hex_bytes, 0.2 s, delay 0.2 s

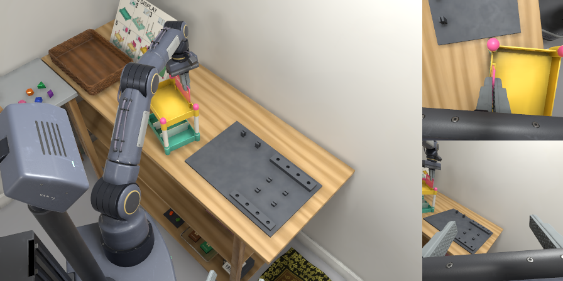R 53 881 296, 37 7 93, 85 -43 -31, 110. L -94 1075 1087, 12 97 -21, -86 0 -50, 2. Base. Camera 1327, 0 79 61, 100 0 0

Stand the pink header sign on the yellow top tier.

8008008008008008000007E980488A800800800FEE800800800
